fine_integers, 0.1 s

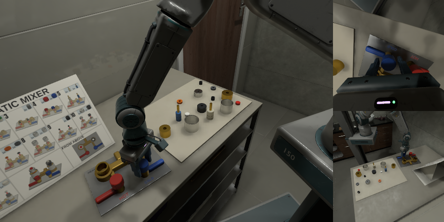R 531 -251 55, 1 0 -100, 72 70 1, 52. Base. Camera 542 142 571, -21 -76 -62, -94 32 -8
53109,-25073,5543,12189,28827,70,5209,0,0,0

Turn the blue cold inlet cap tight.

53110,-25062,5530,11637,29043,62,5209,0,-1,0
